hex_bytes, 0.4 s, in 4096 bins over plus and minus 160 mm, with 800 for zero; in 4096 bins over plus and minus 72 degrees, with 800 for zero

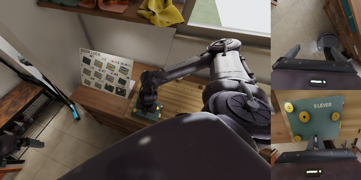R 63 610 244, 0 100 0, 94 0 -33, 12. L -409 433 13, 0 100 0, 86 0 50, 110. Base. Head -30 56. Camera 697, 0 83 56, 100 0 0

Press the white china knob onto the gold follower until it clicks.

88A83D64A800800800E4F7FB7FD7FF800800800000800800800800800
